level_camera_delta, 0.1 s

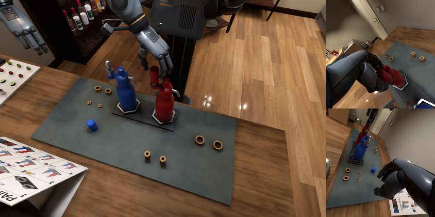R -446 397 527, 0 100 -1, 68 -1 -73, 30, tips 17 24 124, 26 70 124, 6 70 125, -13 40 67. L -15 399 424, 0 100 0, -88 0 47, 48, tips 16 -15 124, 26 -79 125, 6 -79 125, -13 -40 67. Base. Camera 704, 3 83 55, 100 -4 0

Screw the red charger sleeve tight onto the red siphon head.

R500500500500500500501t500500500i500500500r500500500 L499500500500500500491t500495500i500505500m500505500r500500500 B500500500
